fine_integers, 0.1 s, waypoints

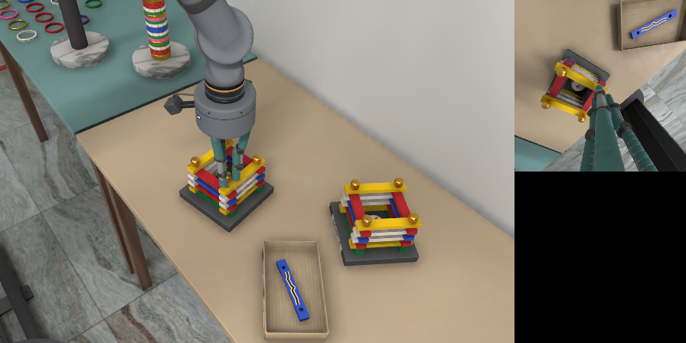R 592 -123 134, 1 0 -100, -7 -100 0, 17. Camera 256 -592 760, 45 51 -73, 78 -63 4
59178,-12307,13407,31375,-1146,102,1727

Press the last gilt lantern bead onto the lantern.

59234,-12234,12786,31325,-1202,111,847
